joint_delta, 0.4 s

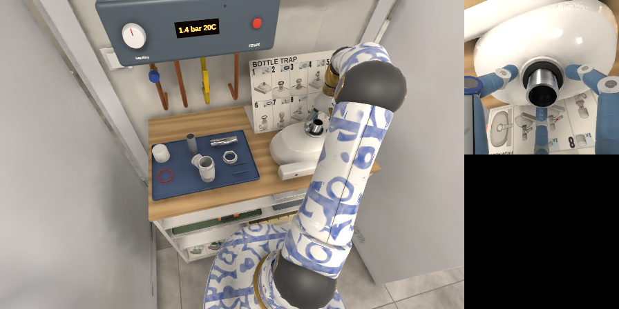R joints 30 38 3 78 -3 64 -74, 538 -257 138, -1 -1 -100, 67 74 -2, 69, tips 0 -42 147, 37 21 147, -37 22 146. Torso joints 497. Base. Camera 14 140 713, 60 -9 -80, -14 -99 0

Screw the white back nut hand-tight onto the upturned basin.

R509356532660498345429499t500500500i501500500m501500500 B500500500
